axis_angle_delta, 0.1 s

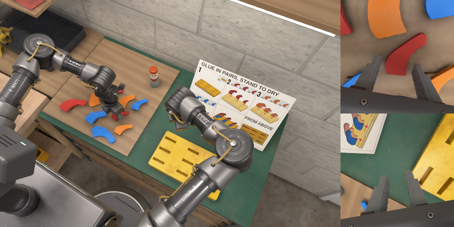R 568 -142 140, 22 7 -97, -74 -63 -21, 28. L 485 162 35, -1 0 -100, -24 -97 0, 51. Base. Camera 160 -327 1116, 38 22 -90, 51 -86 1

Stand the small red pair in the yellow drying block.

right position: 0.0 0.0 0.0
left position: -0.1 0.0 -1.1; rotation: 0.24 -0.72 0.65 0.4
base: 0.0 0.0 0.0
